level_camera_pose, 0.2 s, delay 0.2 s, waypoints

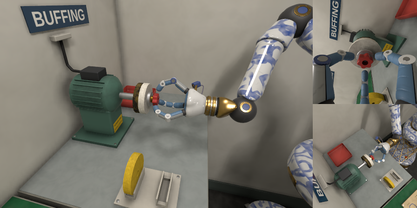R 2 267 479, -97 0 25, -5 98 -20, 53, tips 0 -35 136, 30 17 136, -30 17 136. Base. Camera 427, 0 51 86, 100 0 0
R501567370403500525495598480053t500500500i500500500m500500500 B500500500

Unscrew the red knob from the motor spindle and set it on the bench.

R498567370403500525495598480053m500500499
